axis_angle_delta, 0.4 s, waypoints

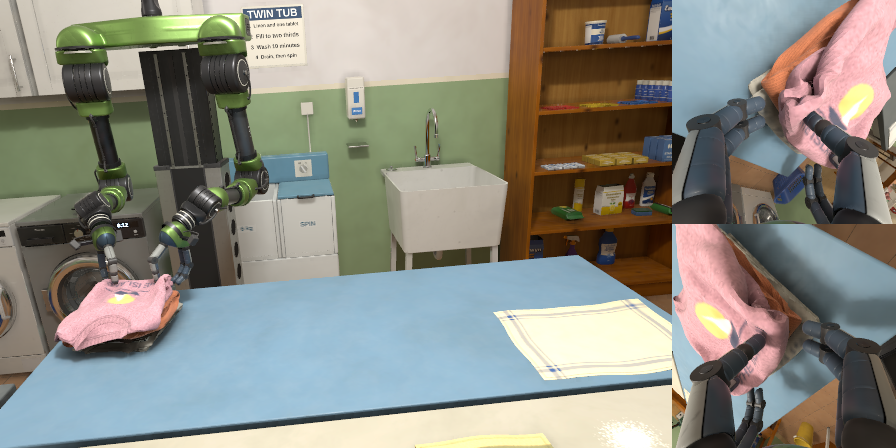R 451 -61 948, 37 22 -90, -69 -58 -43, 41, tips 0 -29 146, 12 28 147, -12 28 146. L 449 90 947, 37 -21 -90, 71 -56 43, 41, tips 0 29 145, 12 -29 146, -12 -28 146. Base. Camera 1618 628 1458, -95 -6 -31, -4 100 -6

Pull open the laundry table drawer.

right position: -0.1 -5.5 7.3; rotation: -0.37 0.51 0.78 13.1; gripper: 4.1; thumb: 0.0 -0.1 0.0; index: 0.0 0.0 0.0; middle: 0.0 0.1 0.0
left position: -0.3 5.5 7.4; rotation: 0.39 0.52 -0.76 12.9; gripper: 4.1; thumb: 0.0 0.0 0.0; index: 0.0 0.0 0.0; middle: 0.0 0.0 0.0
base: 0.0 0.0 0.0
